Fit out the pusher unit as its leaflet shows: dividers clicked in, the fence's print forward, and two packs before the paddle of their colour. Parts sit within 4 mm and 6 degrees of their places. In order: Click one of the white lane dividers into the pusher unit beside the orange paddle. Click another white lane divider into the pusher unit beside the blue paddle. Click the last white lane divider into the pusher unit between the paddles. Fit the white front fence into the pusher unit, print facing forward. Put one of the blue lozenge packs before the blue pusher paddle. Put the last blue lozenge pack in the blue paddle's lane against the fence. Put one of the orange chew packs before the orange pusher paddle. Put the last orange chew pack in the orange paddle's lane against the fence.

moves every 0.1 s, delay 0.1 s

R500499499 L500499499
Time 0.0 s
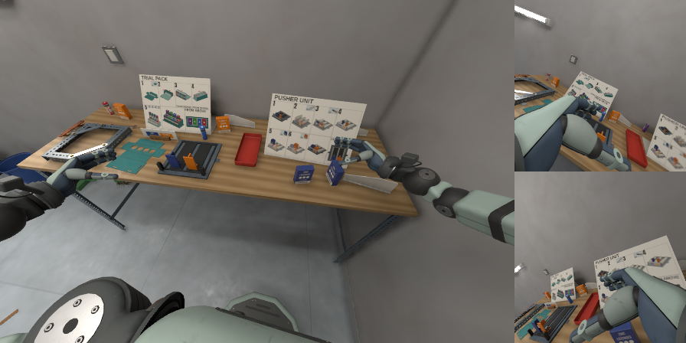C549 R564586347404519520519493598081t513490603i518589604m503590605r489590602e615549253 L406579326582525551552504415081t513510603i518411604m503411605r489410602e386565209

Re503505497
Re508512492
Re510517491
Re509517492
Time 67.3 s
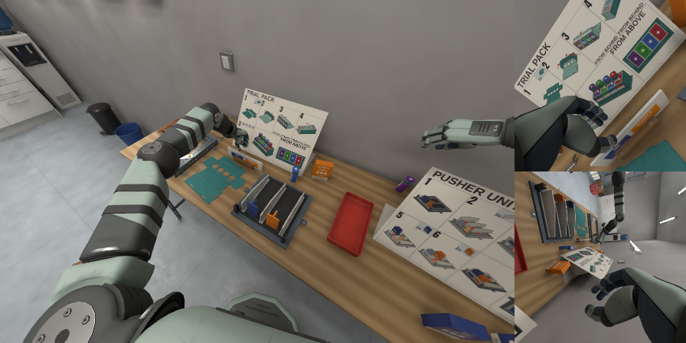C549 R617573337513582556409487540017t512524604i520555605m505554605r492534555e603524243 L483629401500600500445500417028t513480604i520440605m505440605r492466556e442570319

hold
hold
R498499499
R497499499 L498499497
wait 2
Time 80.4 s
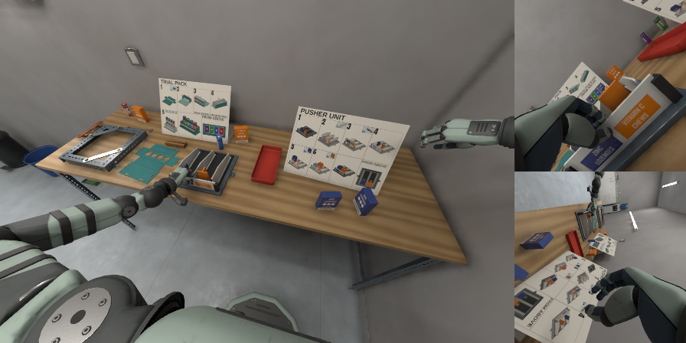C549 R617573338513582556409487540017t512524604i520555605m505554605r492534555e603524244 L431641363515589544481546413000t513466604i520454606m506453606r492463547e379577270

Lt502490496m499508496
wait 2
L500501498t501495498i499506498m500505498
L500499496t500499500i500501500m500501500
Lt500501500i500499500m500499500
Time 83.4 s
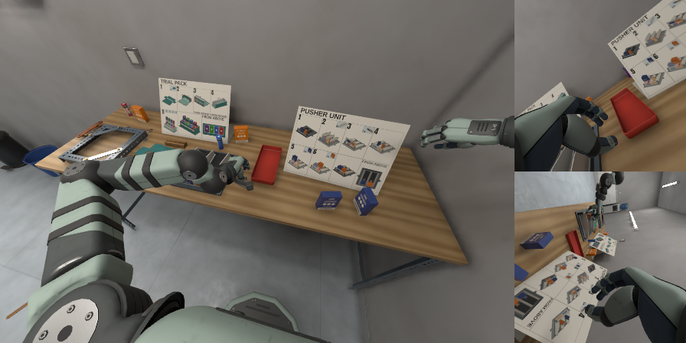C549 R617572337513582556409488540017t512524604i520555605m505554605r492534555e603524244 L493618350530592525491529405027t512480604i520440605m505441605r492466555e407573307

L562501488491498492500t500505500i500496500m500496500e563474523
L561501488492498492500t500501500i500499500m500499500e560481515
L561501488492498493500t500504500i500496500m500496500e559494510
L560502489492499493500t500501500i500499500m500499500e554504506
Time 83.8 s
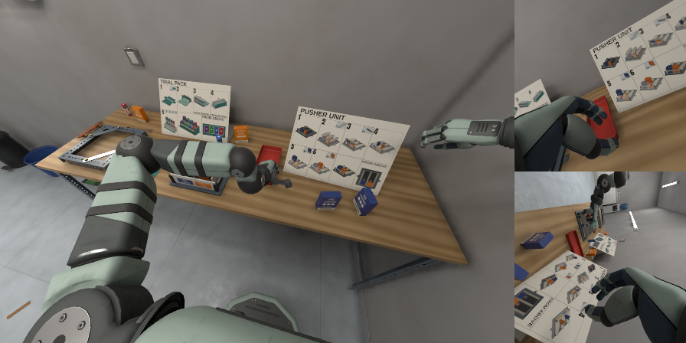C549 R617573337513582556409487540017t512524604i520555605m505554605r492534555e603523244 L520619346539591514496517401033t512484604i520437606m505438606r492466555e434564318

L560503489493499493500t500504500i500496500m500496500e551507501
L560503489493499493500t500501500i500499500m500499500e553505498
L559502489494499494500t500504500i500496500m500496500e552507494
L557502489495499495500t500501500i500499500m500499500e550508490
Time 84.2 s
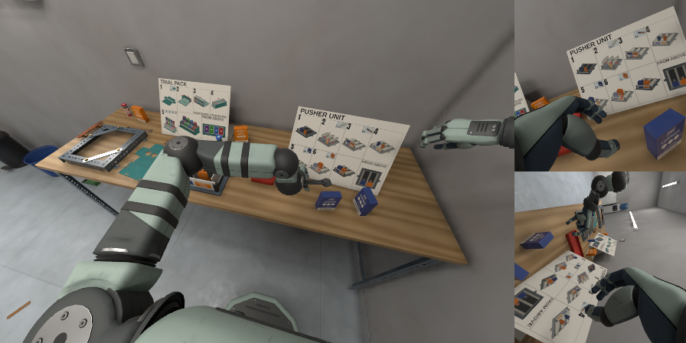C549 R617573337513582556409487540017t512524604i520555605m505554605r492534555e603523243 L550621340548587504500505400040t512486604i520434606m506434606r492466555e464566318

L549502490497499496500t500504500i500496500m500496500e542507487
L537501493498499496500t500506500i500495500m500494500
L523500495
L511499497
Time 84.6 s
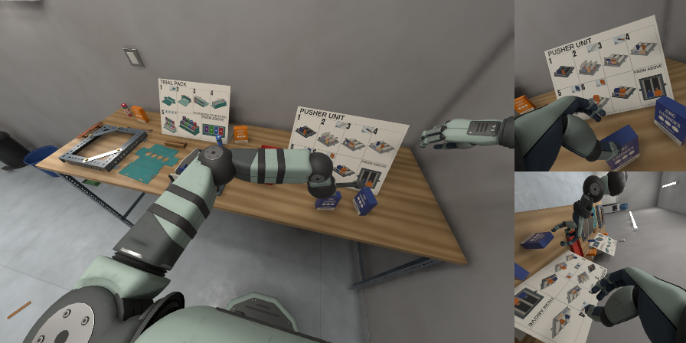C549 R617573337513582556409487540017t512524604i520555605m505554605r492534555e602523244 L567622338552585501501501400049t512491604i520430606m506429606r492466555e476568314

L504499498500500499500
hold
hold
L499499499500500500500
hold
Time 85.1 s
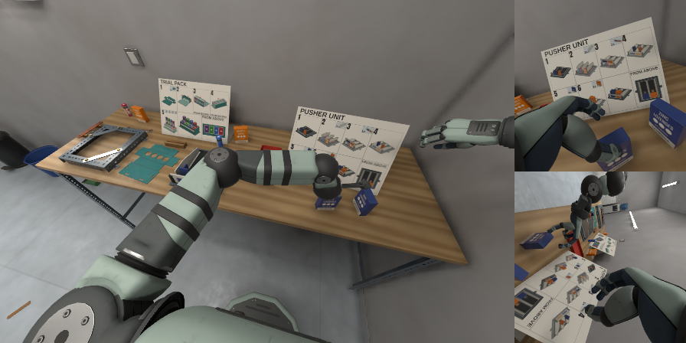C549 R617573337513582556409487540017t512524604i520555605m505554605r492534555e602523244 L569622337553585501501500400053t512493604i520428606m506427606r492466555e480568312

hold
hold
hold
L497499500
hold
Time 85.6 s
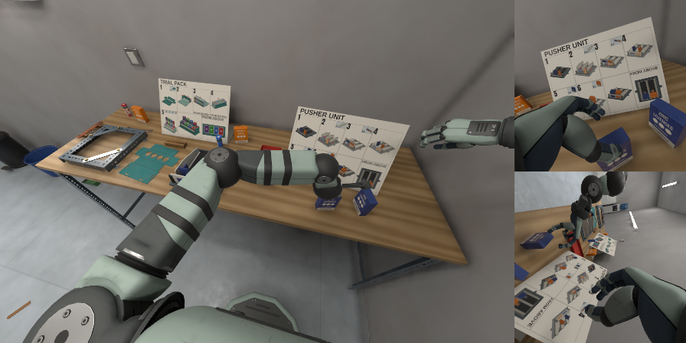C549 R617573337513582556409487540017t512524604i520555605m505554605r492534555e602523244 L569622337553585501501500400053t512493604i520428606m506427606r492466555e480568312

L497499499
hold
hold
hold
L498508499500501500500
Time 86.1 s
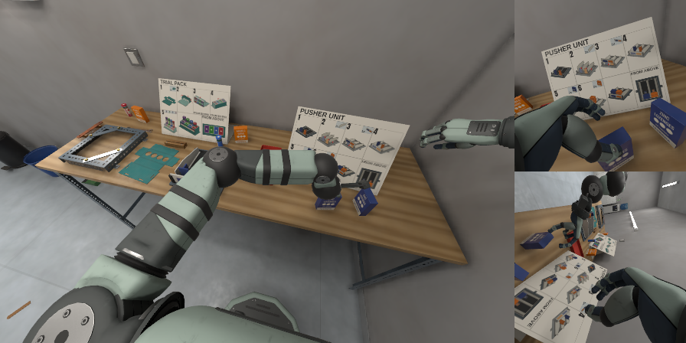C549 R617573337513582556409487540017t512524604i520555605m505554605r492534555e602523244 L569622337553585501501500400053t512493604i520428606m506427606r492466555e479568313

L497518499t501498500i500501500m500502500
L496523500500501499500t501496500
L497522499500501499500t501491500i499504500m500504499r500500498
L498518499500501500500t500497500i500502500m500503500r500501500
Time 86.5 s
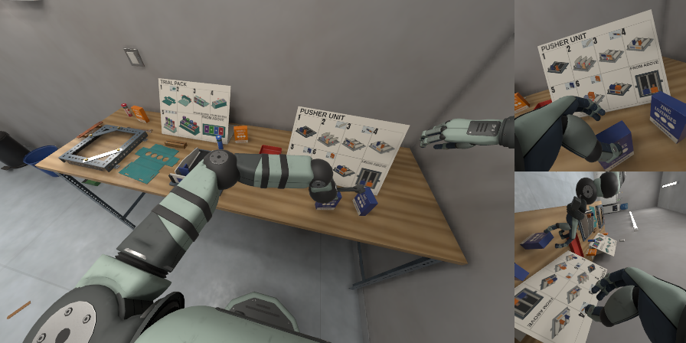C549 R617573337513582556409487540017t512524604i520555605m505554605r492534555e602523244 L568630337553585500500500400049t513491604i520429606m506429606r492466555e478573313

L498513499t500497500i500505500m500505500r500500501
L499508499t500496500i500505500m500505500r500500501
L498506499t500496500i500505500m500505500
Lt500496500i500505500m500505500
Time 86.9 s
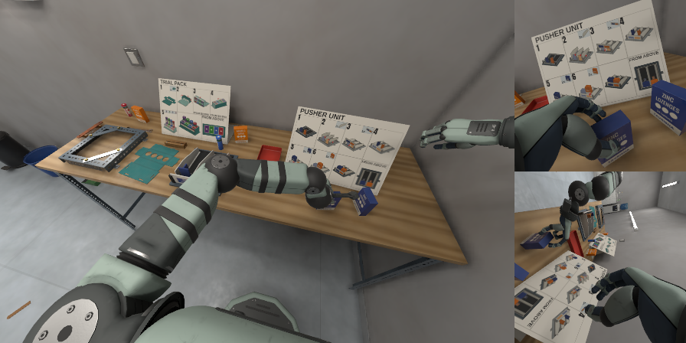C549 R617573337513582556409487540017t512524604i520555605m505554605r492534555e602523244 L568635337553585500499500400038t513485604i520435606m506435605r492466555e478575313

Lt500497500i500506500m500505500
Lt500496500i500506500m500505500
Li500506500m500505500
Lt499496500i500506500m500505500
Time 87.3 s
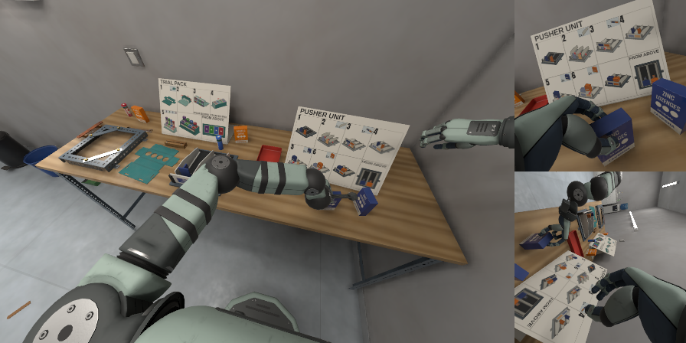C549 R617573337513582556409487540017t512524604i520555605m505554605r492534555e602523244 L568636337553585499499500400029t513482604i520440606m505440605r492466555e478575313

L499499499t499499500i500502500m500505500
Lt500497499i500502499m500501499
Lt501490497i499505498m500503498r500500498
Lt502483496i499508498m499506498
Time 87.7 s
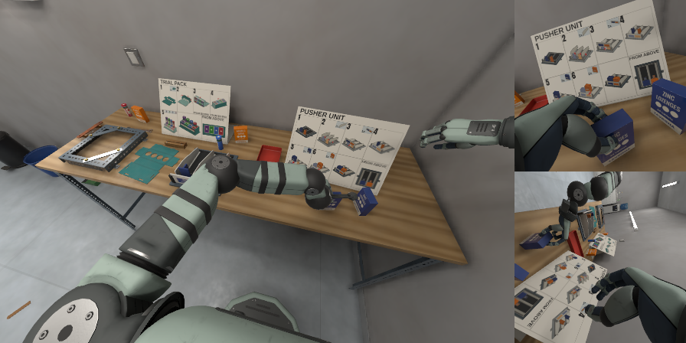C549 R617573337513582556409487540017t512524604i520555605m505554605r492534555e602523244 L568635337553585499499500400026t513482605i520444606m506443606r492466555e478575313

Lt502482496i499509498m499507498r500500497
Lm499508498
Li499510497m500508497r500500498
L498497499r500500498
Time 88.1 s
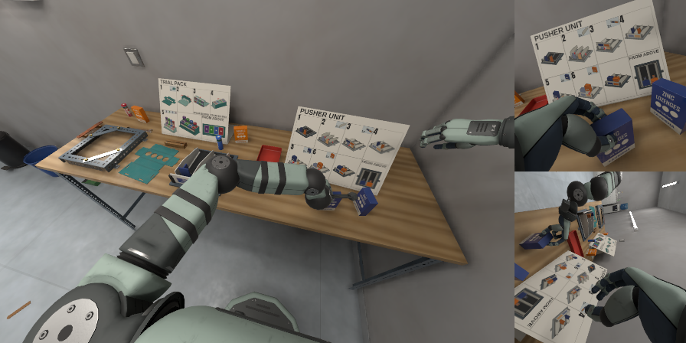C549 R617573337513582556409487540017t512524604i520555605m505554605r492534555e602523244 L568636337553585499499500400023t513479604i520444606m505443605r492466552e478575313

L495483500t501484495r500500498
L489468500e491486504
L472463501502500500500r500500498e475485508
L455464502504501500500
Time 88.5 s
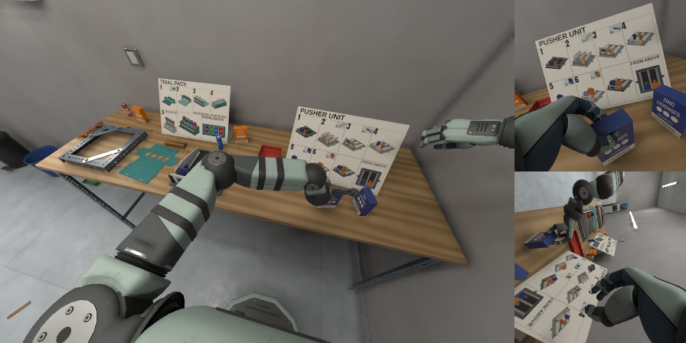C549 R617573337513582556409487540017t512524604i520555605m505554605r492534555e602523243 L565627337553585500499500400023t513479604i520444605m505444605r492466550e472570316

L444470503505502499500
L439477504506502499500r500499498
L437482504507503500500e437492503
L436485503508503500500e432498497
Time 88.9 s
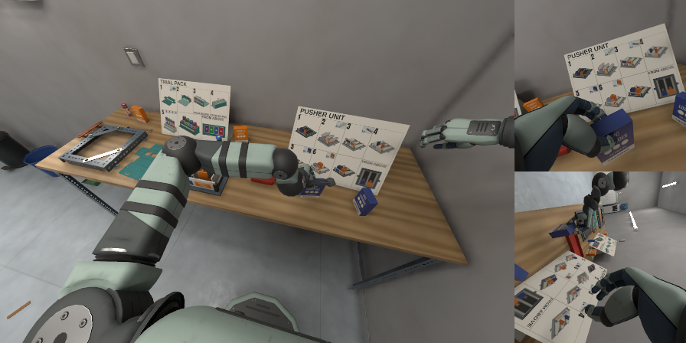C549 R617573337513582556409487540017t512524604i520555605m505554605r492534555e603523243 L544616339554584505497508400023t513479604i520445605m505444605r492466549e454565319

L436487503509503499500e429502491
L436488503510503499500r500499499e425507482
L435489503510503500500e423513471
L435490503510503499500
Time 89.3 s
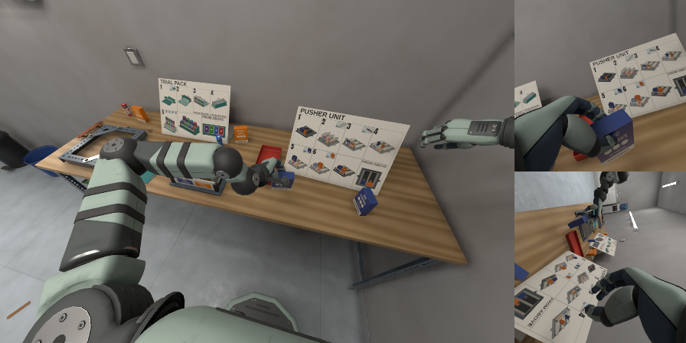C549 R617573337513582556409487540017t512524604i520555605m505554605r492534555e603524243 L517610342555582514493521403023t513479604i520445605m505444605r492465547e423565315

L435492504510504499500
L434493504511504499500
L434494503511503498500
L434494504511503498500
